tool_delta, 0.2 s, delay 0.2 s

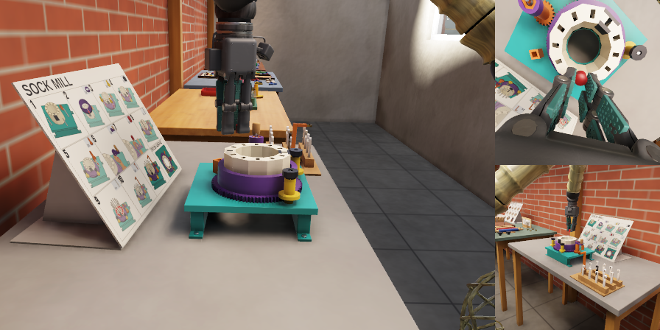R -22 157 761, 0 100 0, 37 0 -93, 16. Base. Camera 346, 1 30 95, 100 -3 0

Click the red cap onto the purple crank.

R550442495500501449492 B500500500
